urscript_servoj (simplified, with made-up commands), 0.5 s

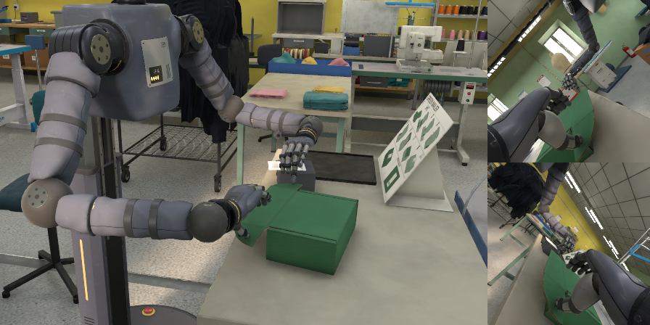R joints 8 38 -15 94 115 -73 -95, 434 -152 111, 15 64 -75, -9 77 64, 62, tips 15 8 124, 21 85 126, 4 86 125, -13 86 121, -28 88 109. L joints 12 38 -20 91 116 -74 -96, 441 142 111, 12 -65 -75, 13 76 -64, 62, tips 16 -8 124, 21 -85 125, 4 -85 125, -12 -86 122, -28 -88 109. Torso joints 761. Base. Camera 769 -1063 591, -34 88 -34, 93 37 2
right: servoj([0.1395, 0.6590, -0.2689, 1.6353, 2.0025, -1.2669, -1.6546])
right: rq_move(89)
right: set_thumb([0.015, 0.008, 0.124])
right: set_index([0.021, 0.085, 0.126])
right: set_middle([0.004, 0.086, 0.125])
right: set_ring([-0.013, 0.086, 0.121])
right: set_little([-0.028, 0.088, 0.109])
left: servoj([0.2165, 0.6586, -0.3466, 1.5871, 2.0264, -1.2846, -1.6732])
left: rq_move(90)
left: set_thumb([0.016, -0.008, 0.124])
left: set_index([0.021, -0.085, 0.125])
left: set_middle([0.004, -0.085, 0.125])
left: set_ring([-0.012, -0.086, 0.122])
left: set_little([-0.028, -0.088, 0.109])
set_torso([0.761])
set_base([0.000, 0.000, 0.0000])

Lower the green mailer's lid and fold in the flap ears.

right: servoj([0.1420, 0.5854, -0.3169, 1.5688, 1.9493, -1.2432, -1.7141])
right: set_thumb([0.016, 0.008, 0.125])
right: set_little([-0.027, 0.087, 0.109])
left: servoj([0.2160, 0.5847, -0.3897, 1.5180, 1.9747, -1.2619, -1.7322])
left: rq_move(89)
left: set_middle([0.004, -0.086, 0.125])
left: set_little([-0.027, -0.087, 0.109])
set_base([0.000, 0.000, 0.0001])
